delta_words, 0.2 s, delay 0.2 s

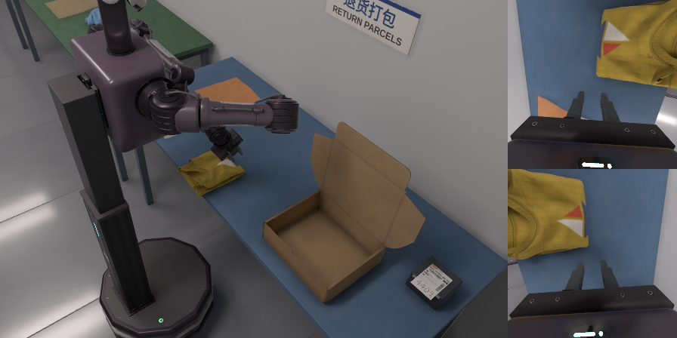R -30 1094 1186, 34 87 35, 69 -48 54, 31. L -160 1092 1358, 42 88 24, -70 48 -54, 30. Base. Camera 2042, 2 70 71, 100 -4 0

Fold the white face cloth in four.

R right 55 up 7 away 44 tipnear 9 tipleft 9 L right 52 up 6 away 48 tipnear 6 tipleft 11 B500500500
